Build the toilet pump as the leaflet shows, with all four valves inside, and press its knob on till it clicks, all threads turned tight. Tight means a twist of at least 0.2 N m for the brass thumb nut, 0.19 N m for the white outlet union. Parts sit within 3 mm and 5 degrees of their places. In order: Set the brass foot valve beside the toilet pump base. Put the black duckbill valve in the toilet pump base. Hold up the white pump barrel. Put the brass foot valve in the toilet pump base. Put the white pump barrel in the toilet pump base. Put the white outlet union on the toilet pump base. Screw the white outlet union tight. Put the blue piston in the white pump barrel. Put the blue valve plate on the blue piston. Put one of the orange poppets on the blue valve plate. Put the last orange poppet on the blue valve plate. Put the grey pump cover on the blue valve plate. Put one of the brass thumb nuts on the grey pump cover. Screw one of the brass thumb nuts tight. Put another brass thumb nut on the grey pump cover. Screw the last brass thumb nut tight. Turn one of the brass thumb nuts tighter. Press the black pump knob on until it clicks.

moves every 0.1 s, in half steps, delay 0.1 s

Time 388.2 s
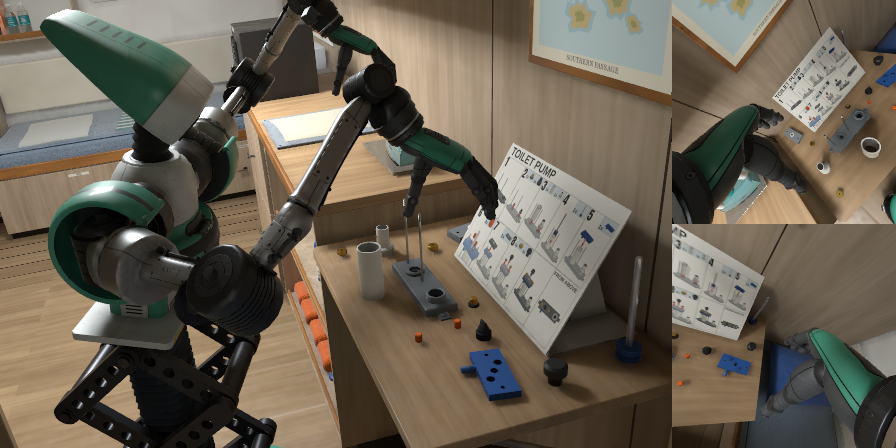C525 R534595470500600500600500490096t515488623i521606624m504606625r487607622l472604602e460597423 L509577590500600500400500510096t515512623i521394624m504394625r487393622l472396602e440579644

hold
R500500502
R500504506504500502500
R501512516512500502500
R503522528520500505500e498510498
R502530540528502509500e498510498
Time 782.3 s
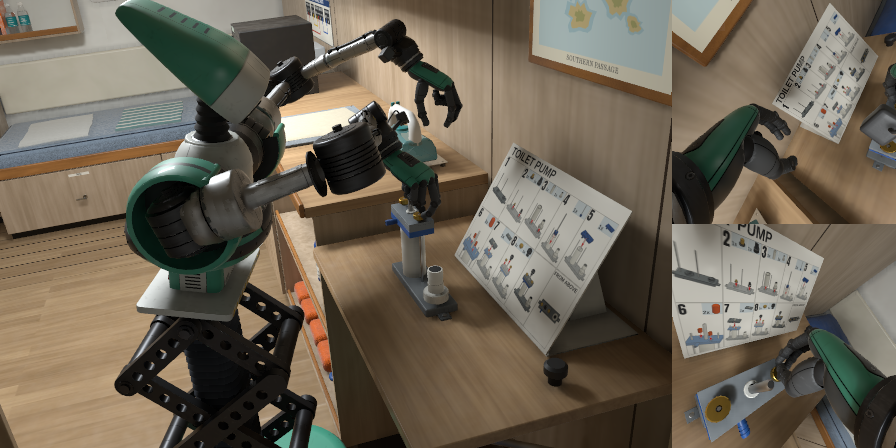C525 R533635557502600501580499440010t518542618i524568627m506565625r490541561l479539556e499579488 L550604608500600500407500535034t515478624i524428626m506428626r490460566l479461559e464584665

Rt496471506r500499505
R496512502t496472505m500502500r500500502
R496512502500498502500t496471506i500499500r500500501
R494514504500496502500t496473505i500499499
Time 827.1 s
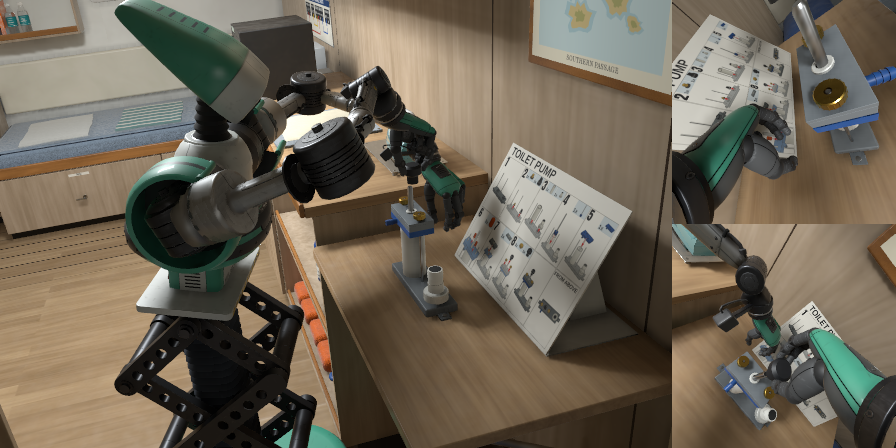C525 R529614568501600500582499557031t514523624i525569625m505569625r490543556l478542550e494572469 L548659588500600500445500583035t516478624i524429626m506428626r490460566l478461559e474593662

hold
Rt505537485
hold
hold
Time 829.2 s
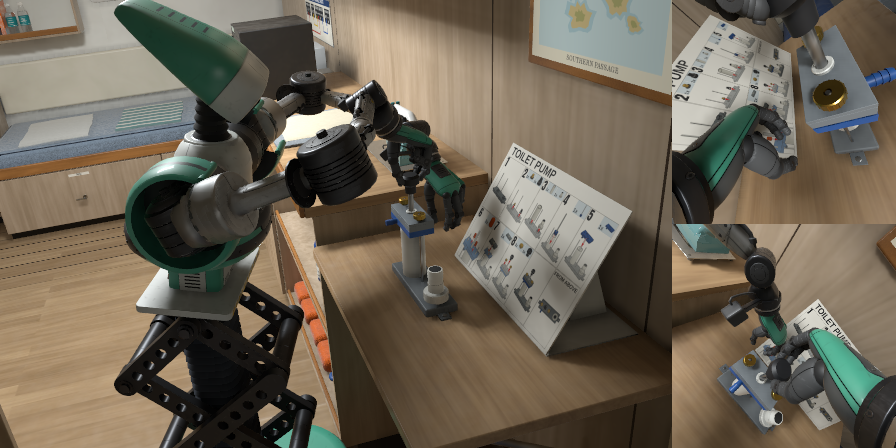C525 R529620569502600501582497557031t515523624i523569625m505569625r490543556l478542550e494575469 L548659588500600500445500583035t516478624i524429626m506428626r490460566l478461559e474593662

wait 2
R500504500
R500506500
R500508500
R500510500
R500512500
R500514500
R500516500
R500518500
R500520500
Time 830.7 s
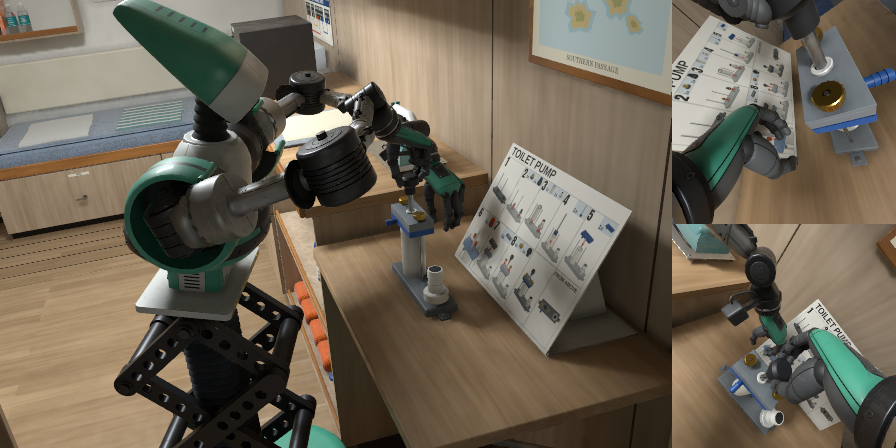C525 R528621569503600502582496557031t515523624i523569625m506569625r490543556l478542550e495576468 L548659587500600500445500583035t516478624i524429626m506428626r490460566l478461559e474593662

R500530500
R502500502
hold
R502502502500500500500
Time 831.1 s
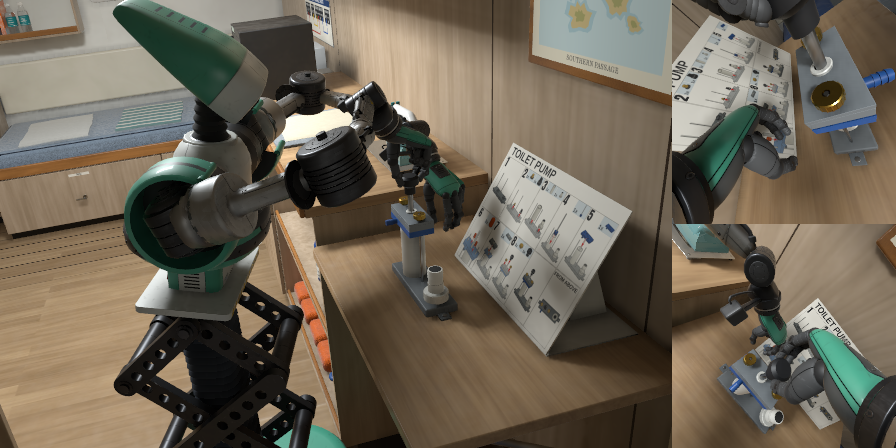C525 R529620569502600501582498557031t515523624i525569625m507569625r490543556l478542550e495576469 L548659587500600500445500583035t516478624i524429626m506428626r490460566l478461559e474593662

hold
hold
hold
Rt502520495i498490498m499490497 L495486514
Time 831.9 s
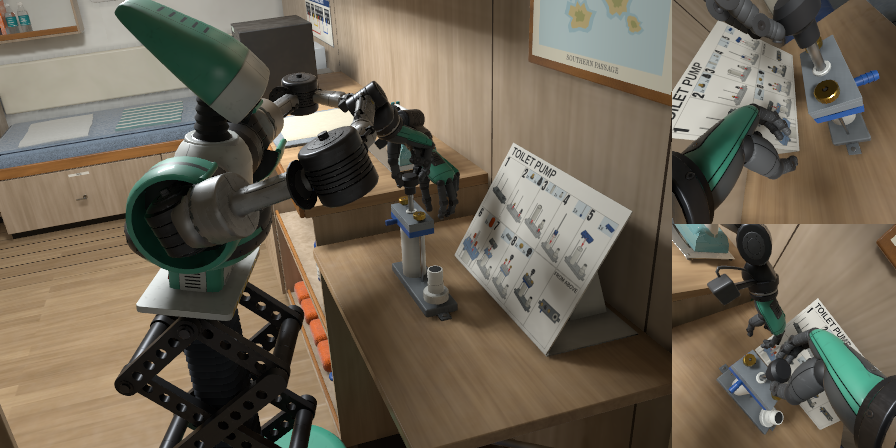C525 R529621569502600502582497557036t515520624i525571625m507571625r490543556l478542550e495576468 L545650596501600500445500583034t516478624i524429626m506428626r490460566l478461559e465595666

Rt500498500i500503500m500503500 L465416572
Rt500493500i500508500m500509500r500498504l500499503 L467420569
R500496500t500492500i499509500m500510500 L471430561
R500480500t500494500i499507500m500507500r500498507l501498506 L478448545
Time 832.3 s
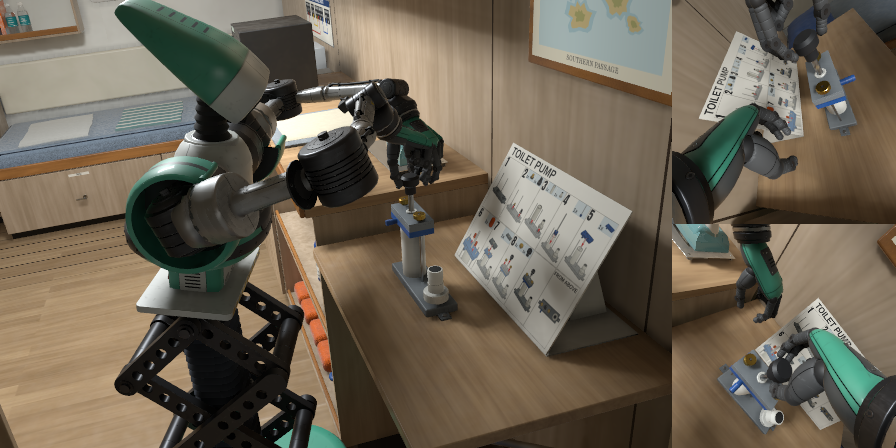C525 R529621569502600502582497557045t515516624i525576625m507577626r490542558l478541552e495576468 L539636608501600500444500583034t516478624i524429626m506428626r490460566l478461559e455598669

R498462498r500500504l500499503 L485466531
R493454484r500500504 L493480516
R484458463r500500502l500500502 L498490508
R471470435r500500502 L498496502
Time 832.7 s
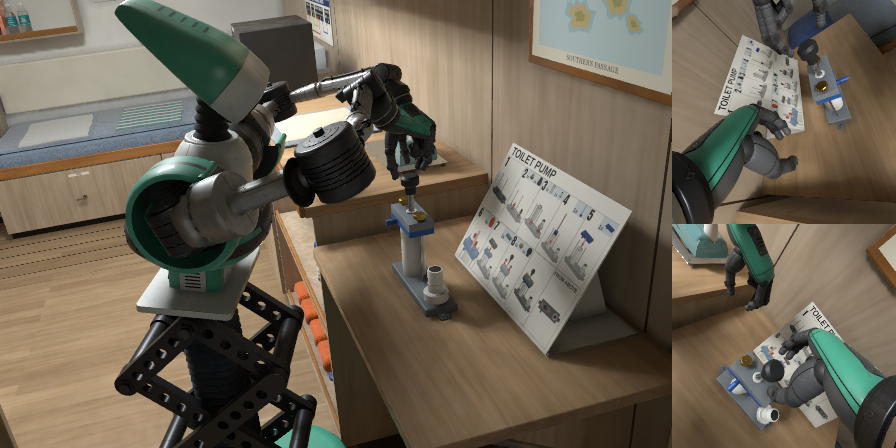C525 R527613566503600502582497557054t515512624i524581625m507581625r490541564l478540556e493573466 L536629614500600500444500583034t516478624i524429626m506428626r490460566l478461559e451599670

R462480412t500501500r500500502e462496416
R457484398l500500502e450502404
R455480398r500499501e444506407
R456484406r500499501e444514415
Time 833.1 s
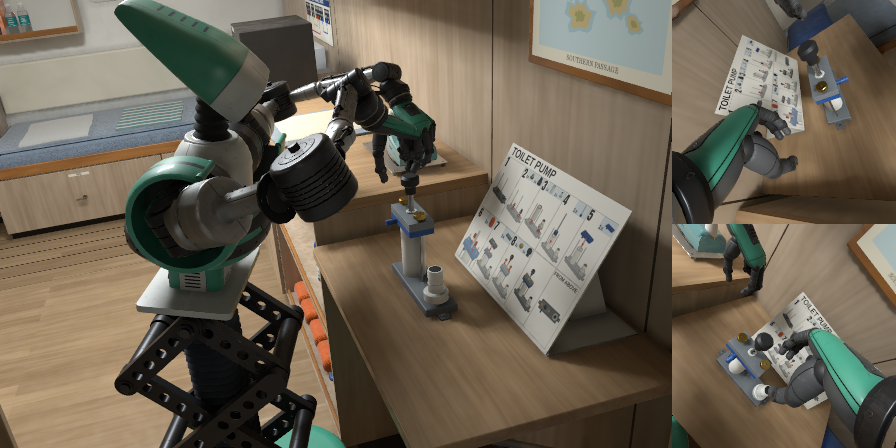C525 R519609547503600502582496557054t515512624i524581625m507581625r490541566l478539559e484574448 L536629614500600500445500583034t516478624i524429626m506428626r490460566l478461559e451599670

R464484418l501500501e445512429
R473490439
R482492461
R491496480
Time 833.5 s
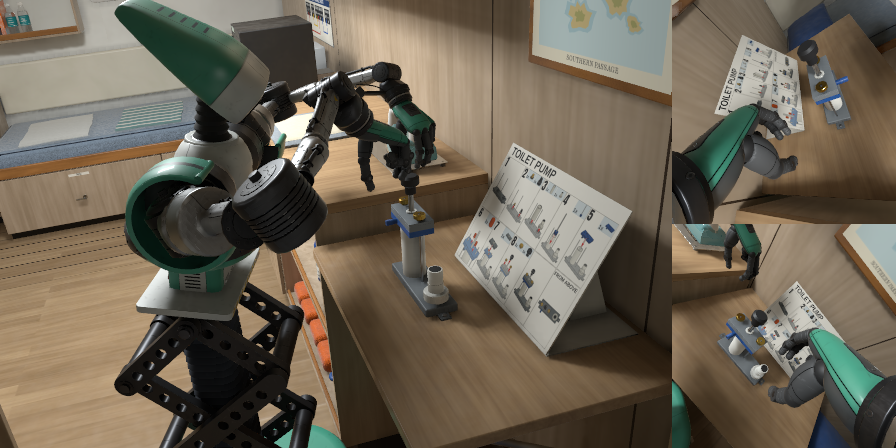C525 R513607534503600502582496557054t515512624i524581625m507581625r490540566l479539560e475576436 L536629614500600500444500583034t516478624i524429626m506428626r490460566l478461559e451599670

R496498490
hold
hold
hold
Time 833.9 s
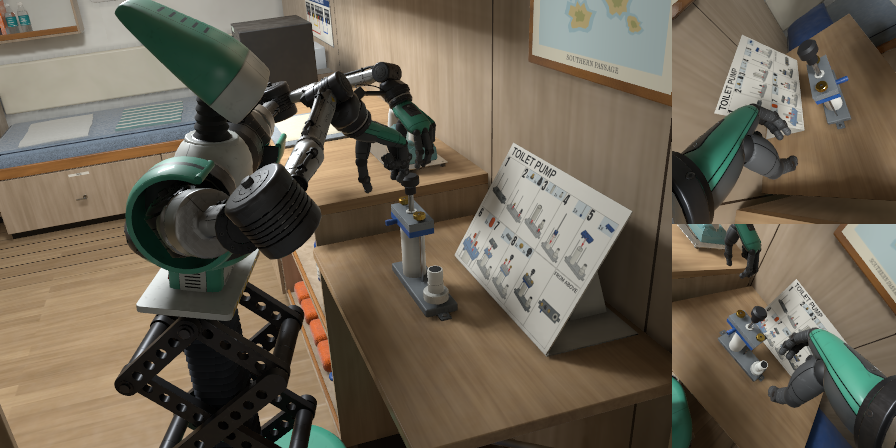C525 R513607533503600502582497557054t515512624i524581625m507581625r490540566l479539560e474576435 L536629614500600500444500583034t516478624i524429626m506428626r490460566l478461559e451599670

hold
hold
hold
hold
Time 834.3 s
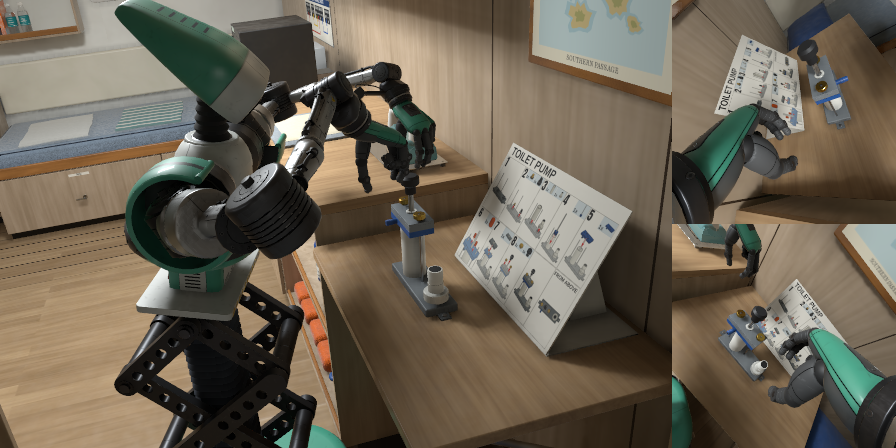C525 R513607533503600502582497557054t515512624i524581625m507581625r490540566l479539560e474576435 L536629614500600500445500583034t516478624i524429626m506428626r490460566l478461559e451599670

hold
hold
hold
hold
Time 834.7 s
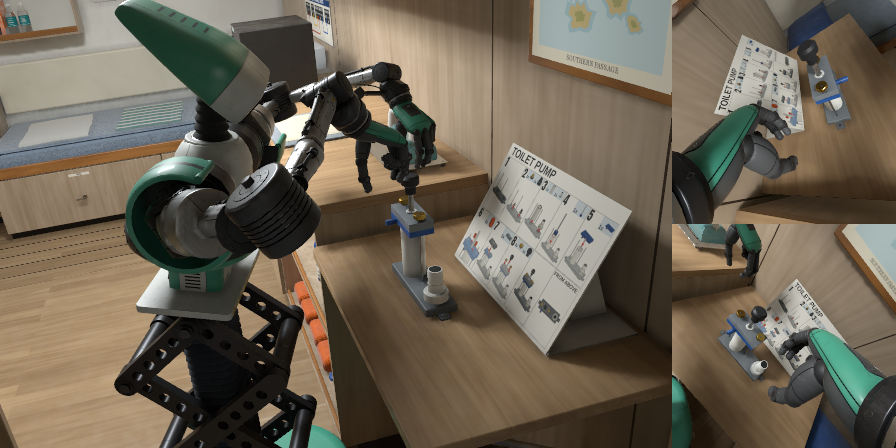C525 R513607533503600502582497557054t515512624i524581625m507581625r490540566l479539560e474576435 L536629614500600500445500583034t516478624i524429626m506428626r490460566l478461559e451599670

done
